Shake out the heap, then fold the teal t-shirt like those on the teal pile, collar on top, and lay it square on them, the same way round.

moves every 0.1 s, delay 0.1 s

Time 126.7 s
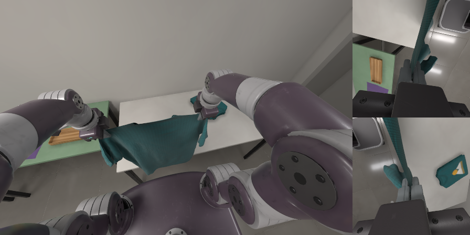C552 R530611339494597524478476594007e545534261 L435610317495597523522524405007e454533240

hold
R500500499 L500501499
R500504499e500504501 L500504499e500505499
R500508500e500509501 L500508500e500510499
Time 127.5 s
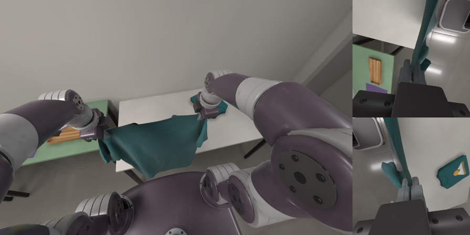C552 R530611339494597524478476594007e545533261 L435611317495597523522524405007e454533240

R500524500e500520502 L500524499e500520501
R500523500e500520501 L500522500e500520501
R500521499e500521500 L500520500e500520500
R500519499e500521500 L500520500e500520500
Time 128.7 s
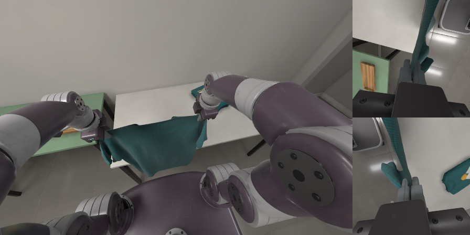C552 R530613339494597524478476594007e545533262 L435612317495597523522524405007e454533240

R500520500e500520501 L499520499e500520500
R500519500e500520500 L499519500e500520500
R500519500e500521500 L500519500e500521500
R501519500e500521500 L500519500e500521499
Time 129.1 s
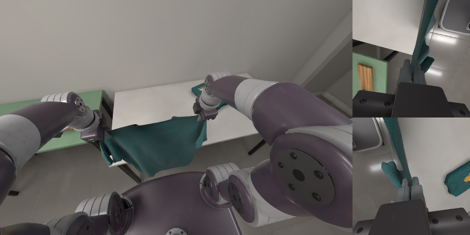C552 R530613339494597524478476594007e545533262 L434612317495597523522524405007e454533240

R501520499e500521500 L500520500e500521500
R500520499e500521500 L500519500e500520500
R500520500e500521501 L500520499e500520500
R500520500e500520501 L500521499e500520500
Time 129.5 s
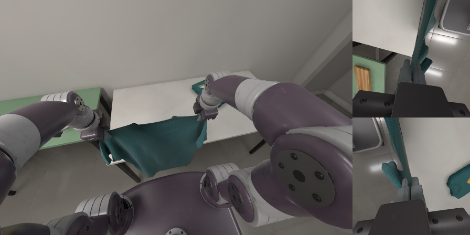C552 R530613339494597524478476594007e545533262 L435612317495597523522524405007e454533240

R500519500e500520500 L500519500e500520500
R500519500e500520500 L500518500e500520500
R500520500e500520500 L500520500e500520500
R500519500e500520500 L500519500e500520500
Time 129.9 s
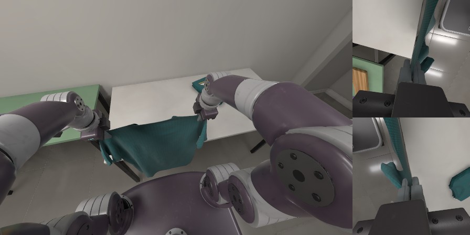C552 R530613339494597524478476594007e545534262 L435612317495597523522524405007e454533240

R500519500e500520500 L500519500e500520500
R500519500e500520500 L500519500e500520500
R501520499e500520500 L500520499e500521500
R501518499e500520500 L500518499e500520499
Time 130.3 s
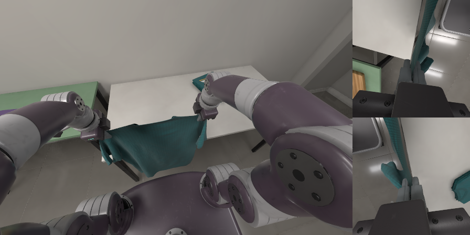C552 R530613339494597524478476594007e545533262 L435612317495597523522524405007e454533240

R500516500e500520499 L500516500e500520499
R500512500e500519499 L500512500e500519498
R500508500e500513499 L500508500e500513499
hold
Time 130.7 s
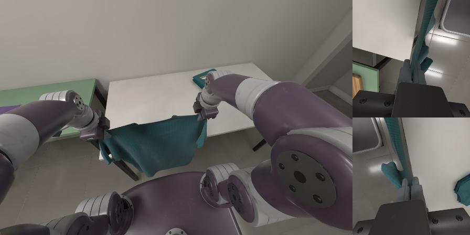C552 R530611339494597524478476594007e545533261 L435611317495597523522524405007e454533240

hold
hold
hold
hold
hold
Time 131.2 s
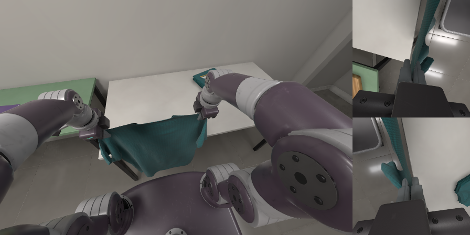C552 R530611339494597524478476594007e545533261 L435610317495597523522524405007e454533240

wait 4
R499502506 L498502506
R497504512 L496504513501500500500
R494508521501500500500 L495508521502500501500
R493510526502500501500 L494510526502500501500
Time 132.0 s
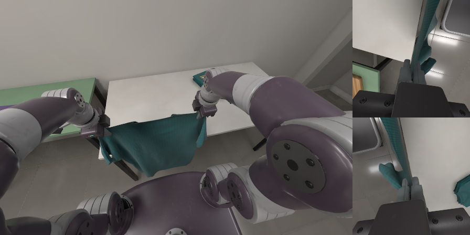C552 R529612343494597524478476594007e545533265 L434612320494597524522525406007e453533243

R493511528503500501500 L493511528502500500500
R493511528503500501500 L493511529503500500500
R493512528503500500500 L493512528503500501500
R493512527503500500500 L493513527503500501500
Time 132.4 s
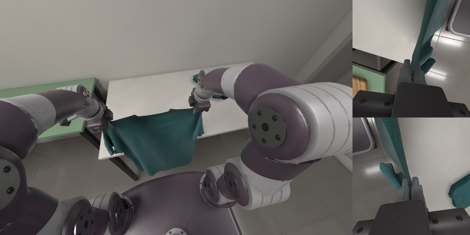C552 R526617354493596527478472594007e543533276 L431617332494596527522528406007e451533254

R493513527503500501500 L493514527503500501500
R493514527503500501500 L494514527504500501500
R494515526504500501500 L494515526504500501500
R494516525504500501500 L494515526504500501500
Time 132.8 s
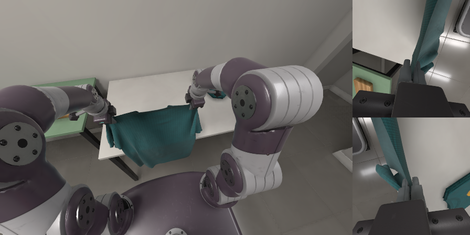C552 R523623366493595530478469593007e540535288 L428623343493595530521531408007e448535266

R494516525504500501500e497505515 L494516525e493505529
R494517525503500501500e494506528 L494517525503500501500e496503518
R495517524503500501500e496503519 L495518524504500501500e494509526
R495519524503500501500e494509527 L495518524504500500500e497506515
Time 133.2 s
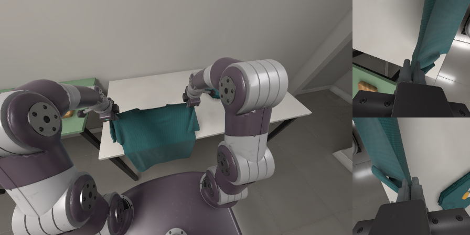C552 R521631377492594534478465591007e538538299 L425631354491594534521535409007e445538277

R494518524504500501500e497507516 L495518524504500500500e494511525
R494518523e494512525 L494517524503500501500e496507515
R495518524503501500500e497508515 L494518524503500501500e494514525
R495518525504501501500e494515525 L494518524504500501500e496509515
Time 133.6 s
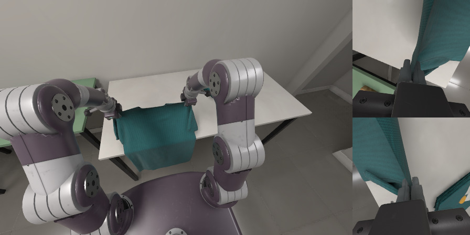C552 R519639387491592537479461590007e535543310 L423639365491592538521539410007e442543287

R494517524504500501500 L494517525504500501500e495516523
R494517524504500501500 L494516525504500501500e495517523
R494516525505500501500 L494516525504500501500e495517522
R494515526505500501500 L494515526505500501500e495518521
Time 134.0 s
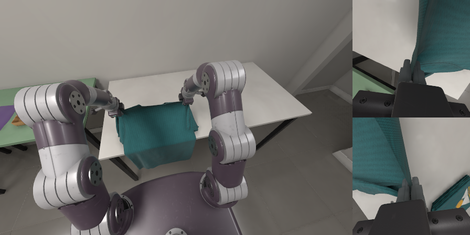C552 R516647398490590542480457588007e533549320 L420647375490590542521543412007e440550297

R495515526505500501500 L494515526506500501500e495519520
R495515526506500501500 L494515526506500502500e495520519
R494515525506500502500 L494515526506500502500e496521519
R494514525506500502500 L495514526506500501500e496522518
